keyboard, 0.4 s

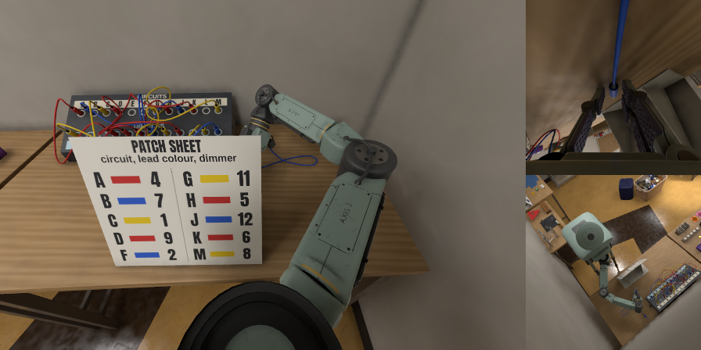R -70 466 444, -37 68 -63, 60 -34 -72, 28. Base. Head -2 47. Camera 1311, 0 73 68, 100 0 0

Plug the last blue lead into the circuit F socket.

> x28
